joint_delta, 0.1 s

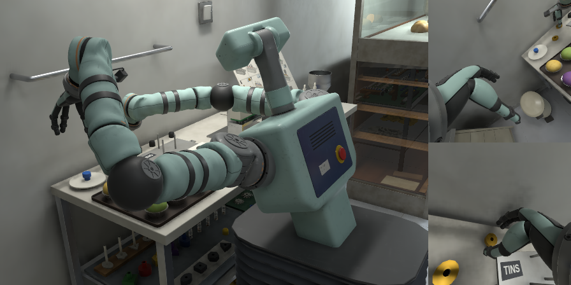R joints 115 17 -76 53 87 -101 129, 710 57 42, 9 14 -99, 85 -53 0, 56, tips 13 5 104, 20 73 106, 5 74 106. L joints 132 123 -68 116 141 -115 68, 419 422 272, 0 0 -100, -100 -9 0, 81, tips 13 10 103, 18 -89 104, 3 -90 105. Torso joints 90. Base. Camera -380 952 592, 57 -74 -37, -80 -60 -4

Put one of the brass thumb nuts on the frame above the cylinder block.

R494500498503493507502501t500500500i500500500m500500500 L500500500500500501500500 B500500500
